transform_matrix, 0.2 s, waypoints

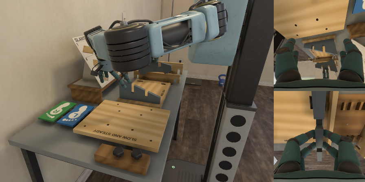R 365 -359 175, 0 -1 -100, 0 -100 1, 12, tips 18 -14 129, 19 14 130, -19 14 130, -19 -14 130. L 423 146 205, -11 -40 -91, 97 -26 0, 112, tips 19 66 131, 19 -66 131, -19 -66 131, -19 66 131. Base. Camera 91 821 499, 29 -86 -42, -95 -32 0
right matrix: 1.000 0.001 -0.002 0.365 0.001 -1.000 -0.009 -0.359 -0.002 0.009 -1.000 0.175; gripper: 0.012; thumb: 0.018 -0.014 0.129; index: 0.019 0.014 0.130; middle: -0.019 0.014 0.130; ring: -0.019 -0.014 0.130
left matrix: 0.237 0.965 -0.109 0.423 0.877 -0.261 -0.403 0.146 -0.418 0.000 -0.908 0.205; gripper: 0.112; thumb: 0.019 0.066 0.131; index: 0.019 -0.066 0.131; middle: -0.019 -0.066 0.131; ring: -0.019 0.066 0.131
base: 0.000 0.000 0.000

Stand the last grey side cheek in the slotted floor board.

right matrix: 1.000 0.001 0.000 0.366 0.001 -1.000 0.000 -0.328 0.000 0.000 -1.000 0.132; gripper: 0.000; thumb: 0.018 0.005 0.120; index: 0.019 -0.016 0.112; middle: -0.019 -0.016 0.112; ring: -0.019 0.016 0.112
left matrix: 0.237 0.965 -0.109 0.423 0.877 -0.261 -0.404 0.146 -0.419 0.000 -0.908 0.205
